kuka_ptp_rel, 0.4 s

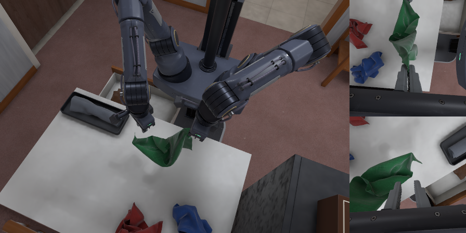R joints -21 25 -2 96 -20 66 59, 452 -127 1097, 0 0 -100, -52 -86 0, 24. L joints -11 24 21 81 -17 82 -56, 452 65 1211, 0 -18 -98, -100 0 0, 2. Torso joints 590. Base. Camera 800 98 1940, -45 -13 -88, -36 93 5

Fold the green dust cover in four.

R: PTP_REL {A1 2.19, A2 -1.98, A3 2.27, A4 2.52, A5 -2.44, A6 -2.44, A7 -13.72}
R: GRIP(39.6)
L: PTP_REL {A1 -4.69, A2 1.76, A3 -0.11, A4 -8.29, A5 -3.47, A6 9.61, A7 2.33}
L: GRIP(0.4)
